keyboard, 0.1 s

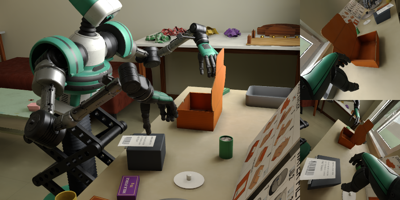R -3 418 945, 7 99 9, 59 -12 80, 72, tips 15 3 124, 21 91 125, 4 91 125, -13 91 122, -28 92 108. L 231 422 1489, 1 99 -11, -29 11 95, 73, tips 15 -3 125, 21 -91 125, 4 -91 125, -13 -90 122, -28 -92 108. Base. Camera 1311, -2 34 94, 100 6 0

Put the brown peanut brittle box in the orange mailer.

R> a12 f2 s20 q1 z2 L> d13 f2 w18 i1 q4 z6
